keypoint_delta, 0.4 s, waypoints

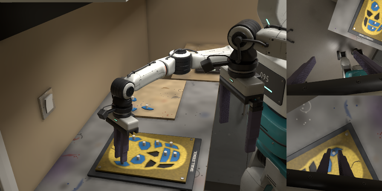R -120 723 934, -10 99 -7, -62 -1 78, 23. L 213 490 713, 0 100 0, -24 0 97, 128. Base. Camera 779, -3 46 89, 100 6 0

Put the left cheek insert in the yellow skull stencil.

R504485644515501498504501518 L500500500 B500500500
